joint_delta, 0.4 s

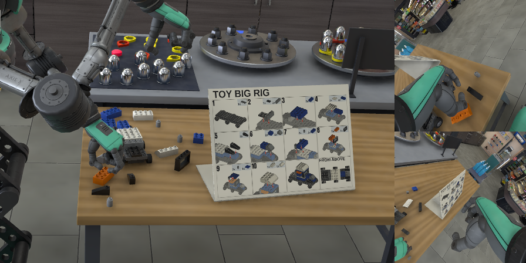R joints 79 39 -42 108 63 -101 35, 500 -131 416, 0 0 -100, 96 29 0, 36, tips 15 12 112, 15 82 114, 6 43 74, -10 40 66, -21 39 59. L joints 33 18 -69 113 9 -78 45, 358 -89 62, 0 0 -100, -87 50 0, 7, tips 17 -30 107, 18 -62 108, 6 -43 74, -10 -40 66, -21 -39 59. Torso joints 302. Base. Camera 344 -1588 969, 14 88 -46, 99 -12 8

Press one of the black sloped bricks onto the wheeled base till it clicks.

R499500500500500501500501t500500500i500501500m500500500r500500500l500500500 L501489493485501509493499t500499500i500500500m500500500r500500500l500500500 B500500500
